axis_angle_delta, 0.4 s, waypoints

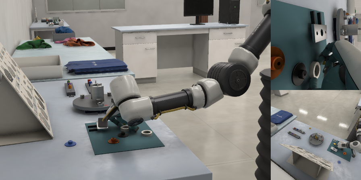R 520 -275 2, -51 -29 -81, 50 -87 0, 16, tips 17 25 106, 17 69 107, 6 44 69, -10 40 61, -21 40 55. Base. Camera 746 770 407, -23 -94 -25, -97 24 -2

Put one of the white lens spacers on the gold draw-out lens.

position: 0.0 0.0 1.1; rotation: 0.06 0.09 0.99 1.0; gripper: 1.3; thumb: 0.0 0.3 0.0; index: 0.1 -0.3 0.0; middle: 0.0 0.1 -0.3; ring: -0.1 0.1 -0.2; little: 0.0 0.1 -0.2
